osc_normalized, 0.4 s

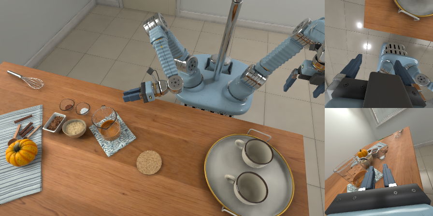R 525 -365 83, 45 -88 -15, -87 -39 -29, 25. L 365 307 178, 0 0 -100, 0 -100 0, 94. Camera 995 -25 774, -54 -20 -82, -31 95 -2

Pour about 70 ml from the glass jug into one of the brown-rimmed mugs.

[0.111, -0.034, -0.044, -0.293, 0.117, 0.277, 0.47, 0.000, 0.000, 0.000, 0.000, 0.000, 0.000, -1.00]
